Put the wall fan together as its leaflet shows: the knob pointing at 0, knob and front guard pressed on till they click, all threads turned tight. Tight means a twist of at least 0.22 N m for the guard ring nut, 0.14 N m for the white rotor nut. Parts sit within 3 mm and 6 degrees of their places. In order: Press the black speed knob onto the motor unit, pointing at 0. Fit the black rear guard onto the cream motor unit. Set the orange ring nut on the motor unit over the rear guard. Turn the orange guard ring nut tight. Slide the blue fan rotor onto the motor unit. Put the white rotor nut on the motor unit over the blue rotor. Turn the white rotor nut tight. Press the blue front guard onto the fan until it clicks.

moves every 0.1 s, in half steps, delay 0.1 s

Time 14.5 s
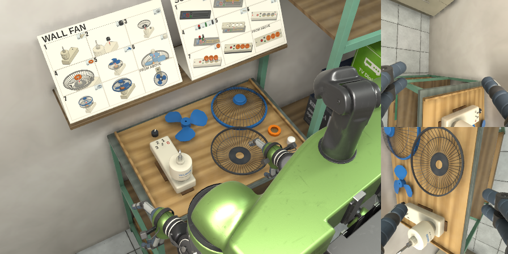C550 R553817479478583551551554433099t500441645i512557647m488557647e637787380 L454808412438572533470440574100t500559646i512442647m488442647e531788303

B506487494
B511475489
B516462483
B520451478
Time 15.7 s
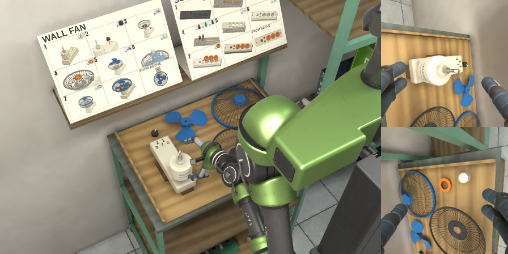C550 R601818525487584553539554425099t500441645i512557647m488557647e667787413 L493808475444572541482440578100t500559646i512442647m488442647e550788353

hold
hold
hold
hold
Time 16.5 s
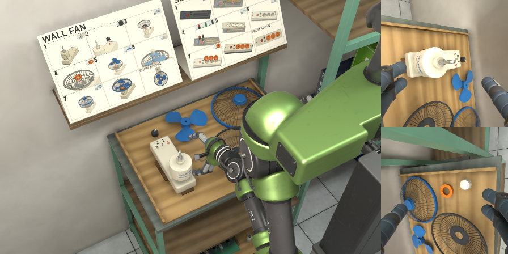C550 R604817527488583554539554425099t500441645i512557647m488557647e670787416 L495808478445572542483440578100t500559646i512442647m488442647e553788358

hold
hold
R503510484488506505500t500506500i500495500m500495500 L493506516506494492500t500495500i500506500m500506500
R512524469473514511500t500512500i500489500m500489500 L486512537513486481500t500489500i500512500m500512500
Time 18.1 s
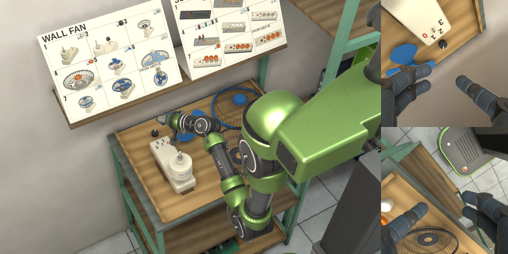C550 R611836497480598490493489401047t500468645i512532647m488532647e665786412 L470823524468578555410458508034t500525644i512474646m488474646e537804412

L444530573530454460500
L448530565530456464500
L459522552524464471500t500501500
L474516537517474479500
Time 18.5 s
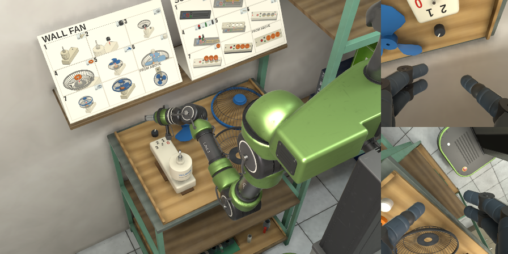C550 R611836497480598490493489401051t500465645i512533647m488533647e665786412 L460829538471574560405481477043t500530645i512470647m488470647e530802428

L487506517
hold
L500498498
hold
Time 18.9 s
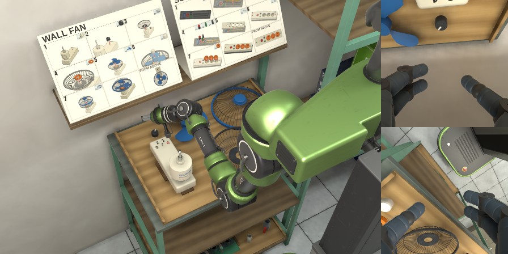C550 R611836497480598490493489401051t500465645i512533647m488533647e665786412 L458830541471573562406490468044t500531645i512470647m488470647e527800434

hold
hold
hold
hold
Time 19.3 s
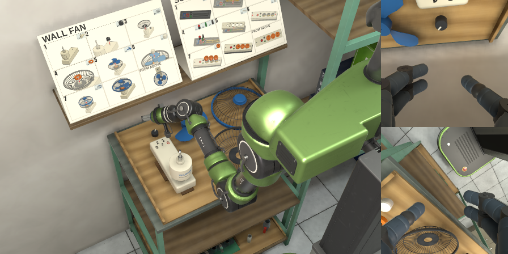C550 R611836497480598490493489401051t500465645i512533647m488533647e665786412 L458830541471573562406489468044t500531645i512470647m488470647e527800434

R502500496 L502496498
hold
hold
hold
hold
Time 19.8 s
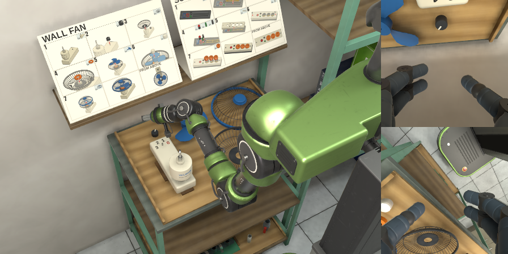C550 R611836497480598490493489401051t500465645i512533647m488533647e665786411 L458830541471573562406489468044t500531645i512470647m488470647e527800434

R502502498 L500502498
R502514498e500516498 L500514498e500516500
R502532498e502534500 L500532498e500534500
R500552498e502548500 L502552496e500550500
R500560498e502552500 L502560498e500552498
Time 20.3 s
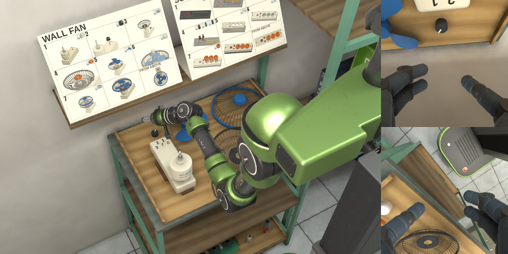C550 R612839497480598490493489401051t500465645i512533647m488533647e665788411 L458834541471573562406489468044t500531645i512470647m488470647e527802434

R500560498e502550500 L502558498e500552498
R500554498e502550498 L500554498e500552500
R502550498e500550500 L500550498e500552500
R502548498e500550500 L500548498e500552500
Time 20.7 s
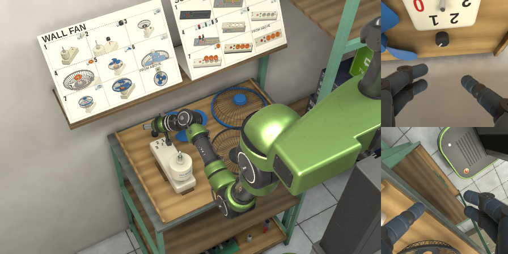C550 R611850497480598490493489401051t500465645i512533647m488533647e665797411 L458844541471573562406489468044t500531645i512470647m488470647e527811434

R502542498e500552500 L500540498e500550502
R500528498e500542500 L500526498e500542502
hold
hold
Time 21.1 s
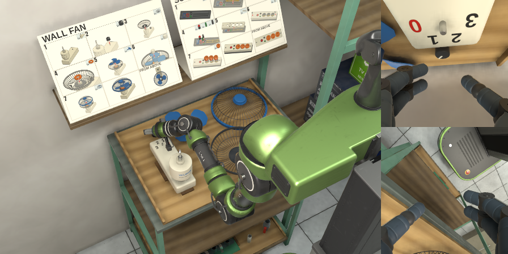C550 R612856497480598490493489401051t500465645i512533647m488533647e665806411 L458851541471573562406489468044t500531645i512470647m488470647e527820434

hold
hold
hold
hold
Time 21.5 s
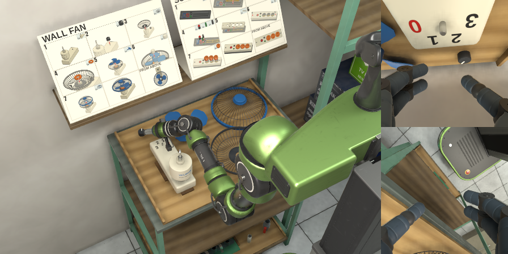C550 R612856497480598490493489401051t500465645i512533647m488533647e665807411 L458851541471573562406489468044t500531645i512470647m488470647e527820434

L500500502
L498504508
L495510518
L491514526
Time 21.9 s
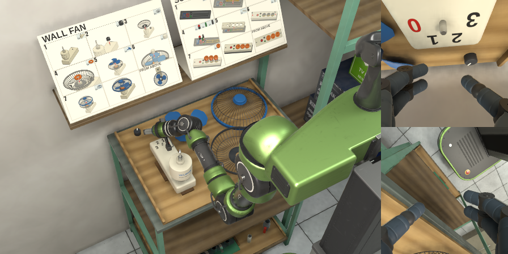C550 R612856497480598490493489401051t500465645i512533647m488533647e665807411 L458851542471573562406489468044t500531645i512470647m488470647e526820435

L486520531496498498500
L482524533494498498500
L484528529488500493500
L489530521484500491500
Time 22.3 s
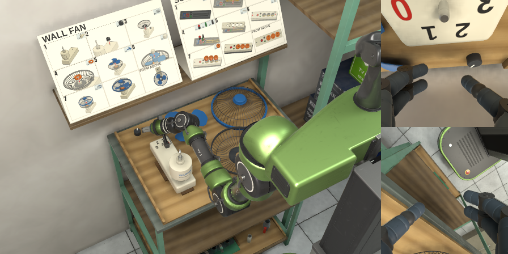C550 R612856497480598490493489401051t500465645i512533647m488533647e665807411 L455855548471575560406490467044t500531645i512470647m488470647e524818440

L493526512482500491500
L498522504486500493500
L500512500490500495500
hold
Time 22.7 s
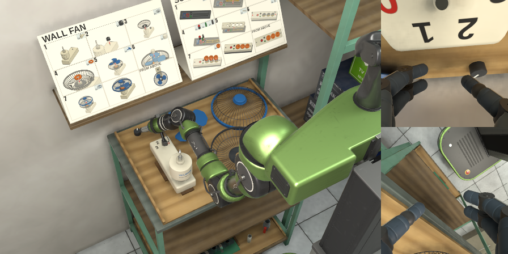C550 R612856497480598490493489401051t500465645i512533647m488533647e665807411 L454860550475581553405491469044t500531645i512470647m488470647e521815447

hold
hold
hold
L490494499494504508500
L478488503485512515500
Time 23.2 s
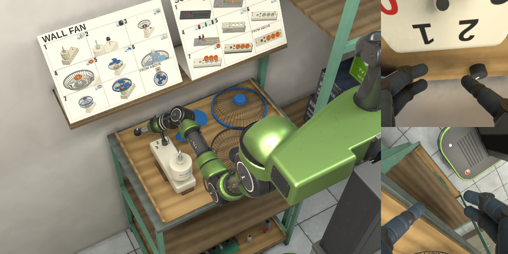C550 R612856497480598490493489401051t500465645i512533647m488533647e665807411 L454860550476582551405492469044t500531645i512470647m488470647e520814448

L456478505468522530500
L436470506453532543500
L425470508443540549500
L427476508439540543500
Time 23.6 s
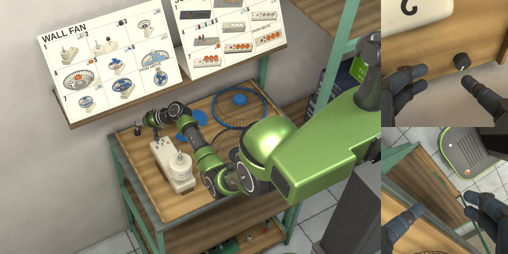C550 R612856497480598490493489401051t500465645i512533647m488533647e665807411 L446857551466586539406469486044t500531645i512470647m488470647e518812452

L443492509453532523500
L459506510468522506500
L478514507482512493500
L490512505492506492500
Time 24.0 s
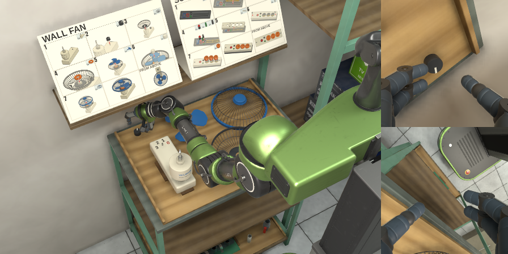C550 R612856497480598490493489401051t500465645i512533647m488533647e665807411 L436856552460589522411457513044t500531645i512470647m488470647e513805460

L498506500496502492500
hold
hold
hold
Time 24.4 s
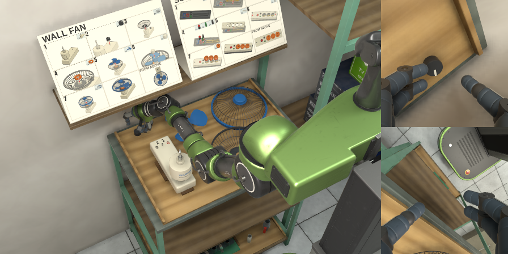C550 R612856497480598490493489401051t500465645i512533647m488533647e665807411 L435858553464591520409461516044t500531645i512470647m488470647e510803463

hold
L502500500
hold
L502498500502500502500
hold
L500498500
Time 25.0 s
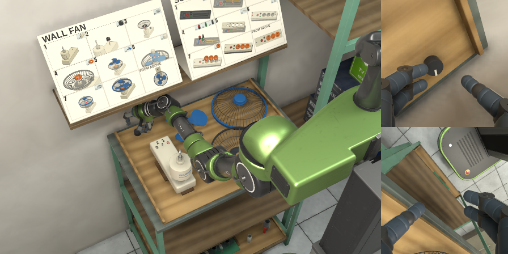C550 R612856497480598490493489401051t500465645i512533647m488533647e665807411 L435858553464591520409461516044t500531645i512470647m488470647e511802463

L500498500
hold
hold
L500500498498500496500
L500504498498502492500
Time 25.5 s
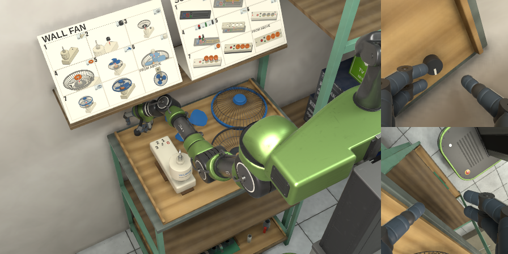C550 R612856497480598490493489401051t500465645i512533647m488533647e665807411 L435858553464591520410460516044t500531645i512470647m488470647e511802463

L500510498497502486500
L500516498495502482500
L498516498495502480500
L498518498495504478500
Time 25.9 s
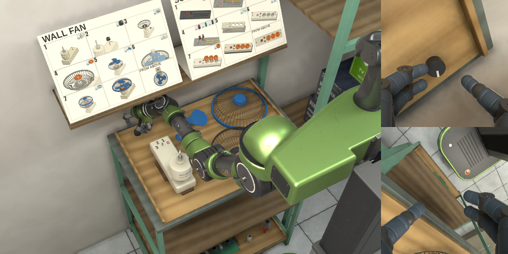C550 R612856497480598490493489401051t500465645i512533647m488533647e665807411 L435860553470594519407467517044t500531645i512470647m488470647e509801464

L498516498495504478500
L498514498493504478500
L498512500495502478500
L498512498495502480500
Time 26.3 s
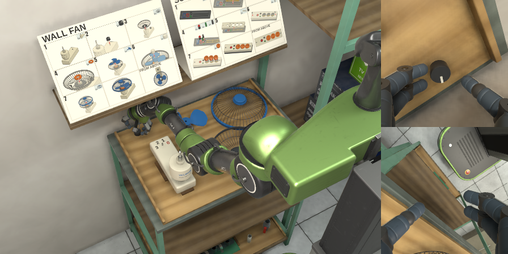C550 R612856497480598490493489401051t500465645i512533647m488533647e665807411 L435863553483597516404480520044t500531645i512470647m488470647e504796467

L498510498497502484500
L500508498497502486500
L500506498499502490500
L500502498498500492500
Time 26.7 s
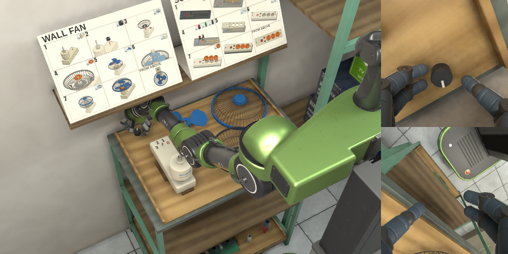C550 R611856497480598490493489401051t500465645i512533647m488533647e665807411 L435865553494599514403491522044t500531645i512470647m488470647e500790470

hold
L502496498500500498500
hold
L502498498t500496500i500504500m500504500
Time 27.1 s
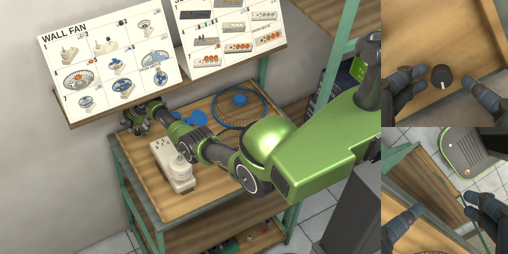C550 R611856497480598490493489401051t500465645i512533647m488533647e665807411 L435866553498599513403495522044t500531645i512470647m488470647e498788472

Lt500495500i500505500m500505500
Lt500495500i500505500m500505500
Lt500495500i500505500m500505500
Lt500495500i500505500m500505500
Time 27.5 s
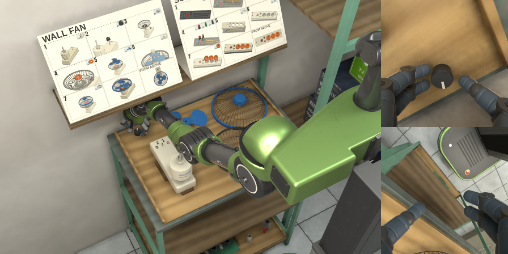C550 R612856497480598490493489401051t500465645i512533647m488533647e665807411 L435866553498599513403495522036t500527645i512474647m488474647e498788472

Lt500495500i500505500m500505500
Lt500495500i500505500m500505500
Lt500495500i500505500m500505500
Lt500501500i500502500m500505500
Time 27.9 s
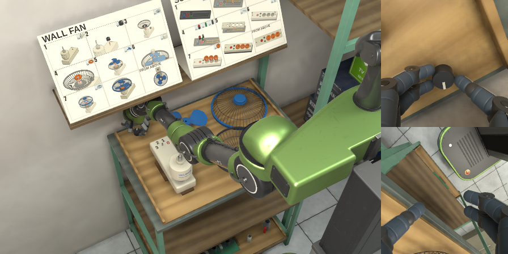C550 R612856497480598490493489401051t500465645i512533647m488533647e665807411 L435866553498599513403495522026t500522645i512479647m488479647e498788472

Lt500496499i500503499m500503499
Lt500490496i500507497m500506497
Lt500485494i500509496m500508496
Lt500487495i500509497m500509497
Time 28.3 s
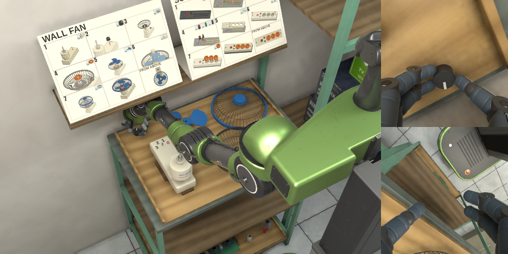C550 R612856497480598490493489401051t500465645i512533647m488533647e665807411 L435866553498599513403495522023t500521645i512481647m488481647e498788472

Li500510497m500510497
hold
hold
L502496498500500504500
L504492498501498510500
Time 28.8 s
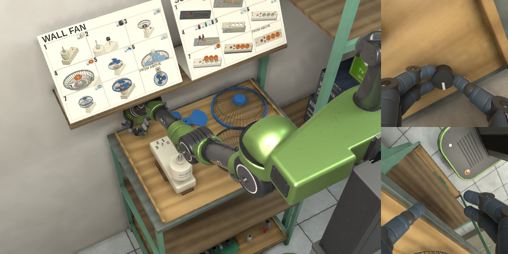C550 R612856497480598490493489401051t500465645i512533647m488533647e665807411 L435866553498599513403495522021t500519644i512481646m488481646e498788472

L506484498505496522500
L506474496508496533500
L508464494510494543500
L510456493511494547500
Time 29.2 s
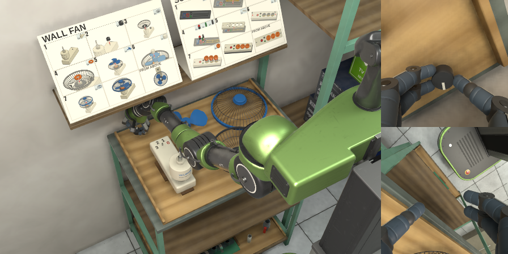C550 R611856497480598490493489401051t500465645i512533647m488533647e665807411 L435864553487598515403484520021t500519644i512481646m488481646e503794468

L513450491515488545500
L515452487522482537500
L513460487537466520500
L513472489552452503500
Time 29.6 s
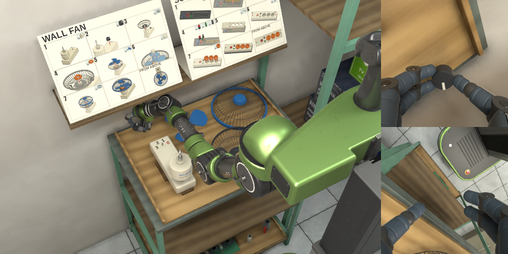C550 R612856497480598490493489401051t500465645i512533647m488533647e665807411 L436856552462590522410459512021t500519644i512481646m488481646e512804461

L510482493567438484500
L510490495576432474500
L508494494580428467500
L508494494582428465500
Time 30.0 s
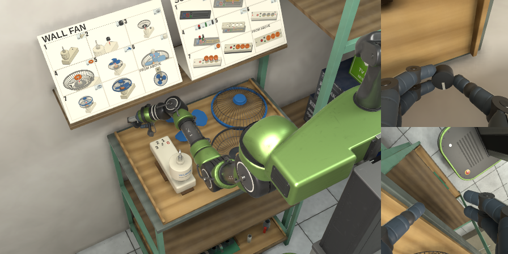C550 R612856497480598490493489401051t500465645i512533647m488533647e665807411 L438852551455582536411462475021t500519644i512481646m488481646e515808457

L508494496580428463500
L508494498580428461500
L510494499578428458500
L510494497577430456500
